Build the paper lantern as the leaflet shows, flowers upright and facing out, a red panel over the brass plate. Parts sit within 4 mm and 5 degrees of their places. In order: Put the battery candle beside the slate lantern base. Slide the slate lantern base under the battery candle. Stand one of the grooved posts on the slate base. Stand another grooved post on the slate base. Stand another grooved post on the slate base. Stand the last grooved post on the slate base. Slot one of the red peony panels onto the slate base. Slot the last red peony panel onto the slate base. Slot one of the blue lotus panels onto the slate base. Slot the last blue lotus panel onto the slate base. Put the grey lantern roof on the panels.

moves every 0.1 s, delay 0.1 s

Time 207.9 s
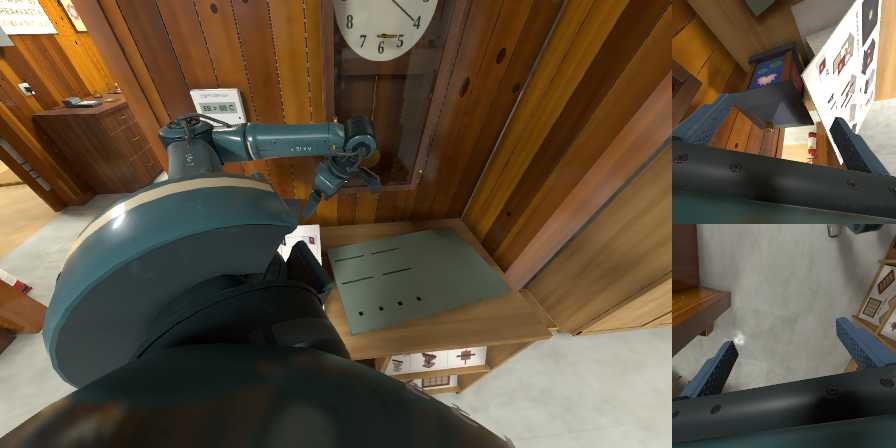C541 R612571138501600500449500586110e605532212 L489587370459588525447500415110e436540349 E559541

done
